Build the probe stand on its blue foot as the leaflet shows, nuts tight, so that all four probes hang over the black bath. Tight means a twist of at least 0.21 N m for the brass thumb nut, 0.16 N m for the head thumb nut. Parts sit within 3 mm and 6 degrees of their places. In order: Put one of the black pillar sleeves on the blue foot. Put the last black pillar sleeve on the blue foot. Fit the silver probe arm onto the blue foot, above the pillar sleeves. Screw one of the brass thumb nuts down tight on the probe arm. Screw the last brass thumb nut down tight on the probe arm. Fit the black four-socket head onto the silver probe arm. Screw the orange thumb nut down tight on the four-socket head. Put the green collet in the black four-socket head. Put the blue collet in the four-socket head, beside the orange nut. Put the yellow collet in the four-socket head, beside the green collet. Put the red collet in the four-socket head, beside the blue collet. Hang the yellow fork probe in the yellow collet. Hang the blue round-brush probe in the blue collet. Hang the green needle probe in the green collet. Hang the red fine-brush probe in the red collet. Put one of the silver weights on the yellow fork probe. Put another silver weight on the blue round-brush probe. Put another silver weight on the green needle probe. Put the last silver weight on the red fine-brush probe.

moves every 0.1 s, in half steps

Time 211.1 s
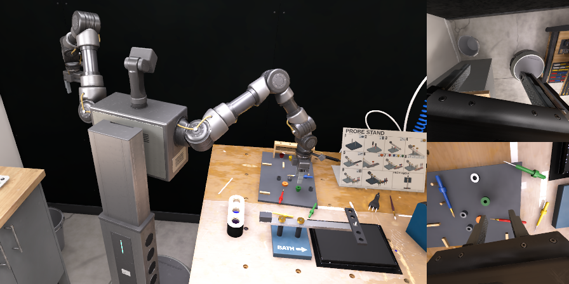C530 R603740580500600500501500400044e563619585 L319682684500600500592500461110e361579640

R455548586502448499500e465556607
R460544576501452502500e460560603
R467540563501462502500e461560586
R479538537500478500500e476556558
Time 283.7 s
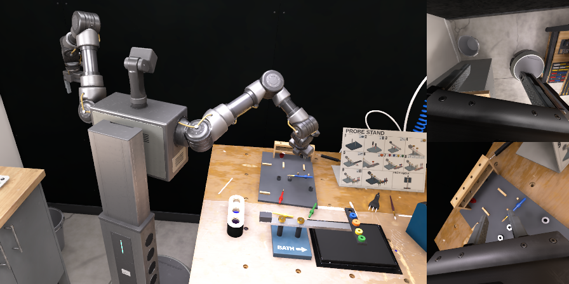C530 R611723613522577560574527438042e561627596 L319682684500600500592500461110e361579640

R465500619529454467500e512516495
R467516612528458465500
R471540604525464468500
R475564590522472470500
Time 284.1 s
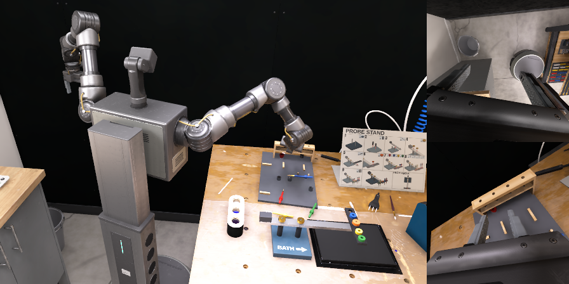C530 R604729636518559579593516467042e563635598 L319682684500600500592500461110e361578640

R479580576519478473500
R482588565519482476500
R484586558517484477500
R488572547513488481500e496600517
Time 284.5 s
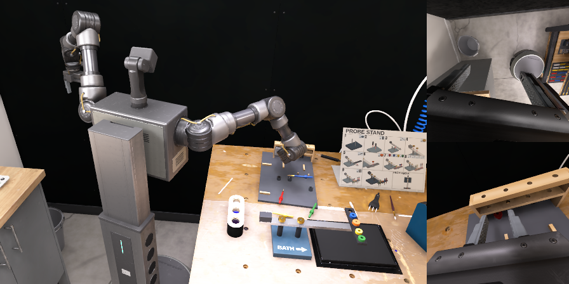C530 R601746650516545588598502481042e566657601 L319682684500600500592500461110e360578640

R495552531e487572519 Le500502500
R497534518e489540515
Re494516508
R500504500
